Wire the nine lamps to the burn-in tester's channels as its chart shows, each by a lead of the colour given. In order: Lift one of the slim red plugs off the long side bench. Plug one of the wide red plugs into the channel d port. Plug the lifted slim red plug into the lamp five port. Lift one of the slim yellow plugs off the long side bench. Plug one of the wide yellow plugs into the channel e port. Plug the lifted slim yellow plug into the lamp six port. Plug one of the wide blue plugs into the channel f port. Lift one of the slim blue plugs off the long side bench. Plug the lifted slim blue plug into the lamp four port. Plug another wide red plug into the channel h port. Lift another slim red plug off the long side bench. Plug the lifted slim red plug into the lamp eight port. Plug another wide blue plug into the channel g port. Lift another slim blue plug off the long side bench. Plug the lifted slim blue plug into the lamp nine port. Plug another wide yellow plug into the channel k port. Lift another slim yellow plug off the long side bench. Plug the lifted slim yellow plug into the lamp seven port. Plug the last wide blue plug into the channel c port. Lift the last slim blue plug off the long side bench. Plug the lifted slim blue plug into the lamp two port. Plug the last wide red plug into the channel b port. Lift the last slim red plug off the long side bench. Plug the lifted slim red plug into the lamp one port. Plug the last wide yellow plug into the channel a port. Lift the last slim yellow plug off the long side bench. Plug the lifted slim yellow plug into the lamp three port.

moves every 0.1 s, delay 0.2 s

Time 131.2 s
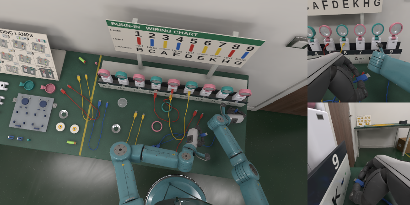C576 R624841319529571564592499460004t518533605i518560606m507544572e607786233 L565807279561579512519500402005t518468606i518440607m507455566e469775255

R500503500
R499501500t499502500m500500497
R499494500
R499485500t500502500i500498500m500500497e513502499
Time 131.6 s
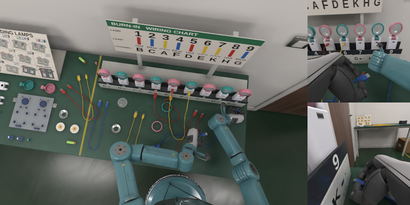C576 R624841319528572563592500460003t518534605i518559606m507544569e607786233 L565808279561579512519500402005t518468606i518440607m507455566e469775255

R500479500m500500497e515501500
R500481500t500501500i500499500e512500500
R500486500m500501500e507499500
Rt500501500m500500502
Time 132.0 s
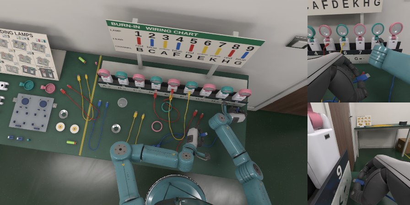C576 R623833319528572564592500460002t518535605i518559607m507544565e612787233 L565807280561579512519500402005t518468606i518440607m507455566e469776255

Ri500498500
hold
R500500500m500500501
hold
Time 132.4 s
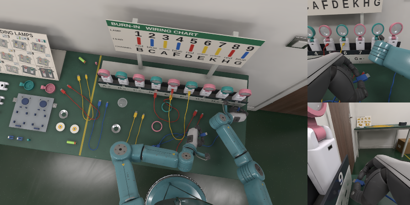C576 R623832319528572563592500460002t518535606i518559607m507544567e613787233 L565807280561579512519500402005t518468606i518440607m507455566e469775255

R501496500t501502500i501498499 L500496500
R500489500 L500489500
R500476500t500502499i500498499m500500499 L500476500
R500461500t500502499 L500460500e504480511
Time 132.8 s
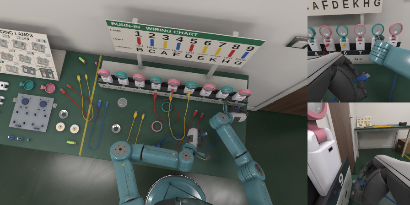C576 R623830319528572564592500460001t518535606i519558607m507544568e614787233 L565805280561579512519500402005t518468606i518440607m507455566e469775256

R500449500 L500448500e506472514
R500443500t500503499i500497499m500500499 L500442500e508469514
R498442500500499500500i501496498m500501498 L498444503e507469512
R493445498499496500500t501504498m500501498 L495451510500499501500e503472509
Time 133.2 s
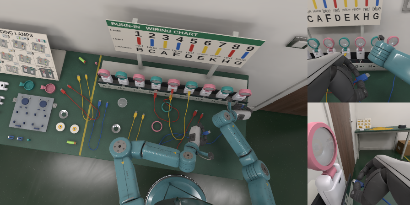C576 R623809318528572564592500460001t518535606i518558607m507544567e619783235 L565785280561579512520500402005t518468606i518440607m507455566e471764261

R485452496498491500500t501505498i501495498m500501498e503492504 L490465521500497500500e495479504
R475460494497484500500t501506497m500500498e490507497 L483482535500496500500
R467467491497480500500i501495497e482516493 L476496545500494500500
R464471489496477500500t500507497i501494497e481514494 L473503551500493500500
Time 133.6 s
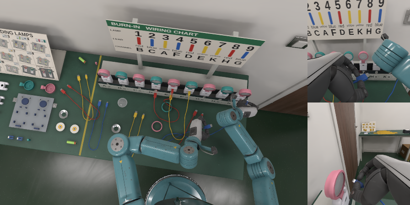C576 R617788317518574565596500473002t518535606i519558607m507545564e620780236 L561770288560579514523500403005t518468606i518440607m507455566e469755263

R464473490496476500500e483509496 L473506552501493500500i501504499
R465475491496478500500t500506497i500495497e483504498 L474506549501494500500t500498499i501504498m500500499
R470480492497482500500i500496498e484501500 L479505540501495500500i501505498
R479487495498487500500t500503498i500497499e489501500 L486503527500496500500t500497498m500500498
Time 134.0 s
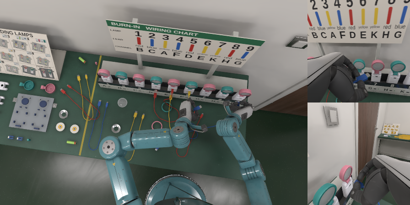C576 R601776312496578563600500507001t518535607i518558607m507545563e612784235 L550772310558579520532500405005t518468606i518440607m507455566e462755260

R489493498499493500500m500500501e494500500 L492502515500497500500t500496498i501506497m500500498
R497497499m500500502e497500500 L497501506t500498499i500504498
R499499499500499500500 Lt500499500
Li501503498m500500501
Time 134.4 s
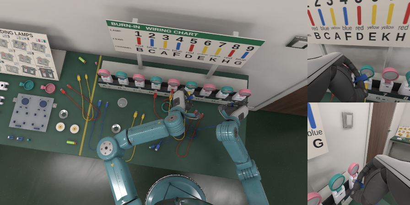C576 R594773311488579561598500519002t518535606i518558608m507545564e609784235 L546772318557579522536500407005t518467606i518440607m507455564e461755260

Lm500500502
Lt500499499
hold
L501499500
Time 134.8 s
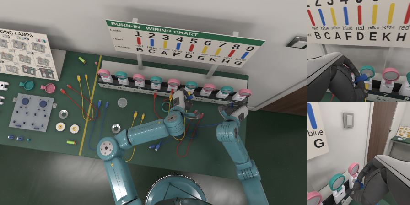C576 R594773311488579560598500520002t518535606i518558608m507545565e609784235 L546773318557579522536500407005t518468607i519440607m507455565e461755260

hold
hold
hold
hold
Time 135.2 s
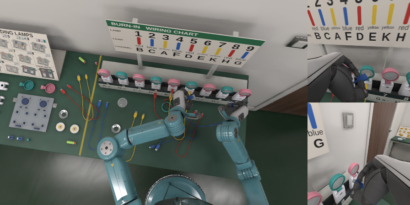C576 R594773311488579560598500520002t518535606i518558608m507545565e609784235 L546772318557579522536500407005t519468607i519440607m507455565e461755260

B500496500
B500485500
B500471500
B500458500
